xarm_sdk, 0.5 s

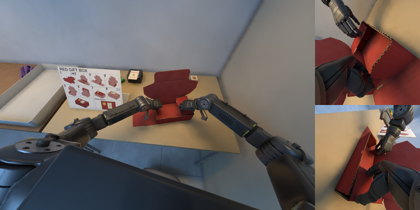R 555 -57 870, 37 -13 -92, -2 99 -15, 60, tips 12 3 105, 17 74 105, 3 76 105, -10 76 102, -23 75 91. L 542 146 824, 34 16 -93, -53 84 -5, 0, tips 17 -31 91, 16 -42 92, 5 -38 52, -9 -36 47, -18 -35 43. Base. Head 16 54. Camera 124 21 1473, 56 16 -81, 28 -96 0
right.set_servo_cartesian([554.9, -57.2, 869.6, -170.9, 21.3, -175.2])
right.set_gripper_position(629)
right.move_thumb(12.2, 2.7, 104.7)
right.move_index(17.2, 74.3, 105.3)
right.move_middle(3.0, 75.5, 105.3)
right.move_ring(-10.3, 76.0, 102.3)
right.move_little(-22.9, 75.3, 91.1)
left.set_servo_cartesian([542.1, 146.1, 824.1, -176.9, 21.7, -146.6])
left.set_gripper_position(0)
left.move_thumb(16.9, -30.7, 90.8)
left.move_index(16.0, -41.8, 92.0)
left.move_middle(5.5, -38.3, 51.7)
left.move_ring(-8.9, -35.7, 47.3)
left.move_little(-18.3, -35.0, 42.9)
base.move(0.0, 0.0, 0.0)
head.move(16.2, 54.2)

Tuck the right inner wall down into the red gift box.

right.set_servo_cartesian([569.5, -57.4, 857.5, -180.3, 26.8, -159.5])
right.move_thumb(12.2, 2.7, 104.8)
right.move_index(17.3, 74.1, 105.4)
right.move_middle(3.1, 75.7, 105.4)
right.move_ring(-10.3, 76.2, 102.3)
right.move_little(-22.8, 75.0, 91.3)
left.set_servo_cartesian([542.3, 146.0, 823.6, -176.8, 21.7, -146.6])
left.move_thumb(17.0, -48.7, 78.8)
left.move_index(21.0, -24.8, 76.0)
left.move_middle(5.5, -37.8, 52.8)
left.move_ring(-9.0, -35.8, 47.3)
left.move_little(-17.7, -34.2, 43.7)
base.move(0.0, -0.1, 0.0)
